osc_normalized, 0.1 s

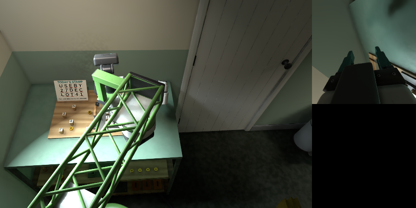R 822 123 125, 63 44 -64, -59 -26 -76, 66. Base. Camera -98 -224 1266, 57 21 -79, 41 -91 6

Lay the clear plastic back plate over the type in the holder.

[0.097, 0.067, -0.007, 0.126, -0.188, 0.108, -0.40, 0.000, 0.000, 0.000]
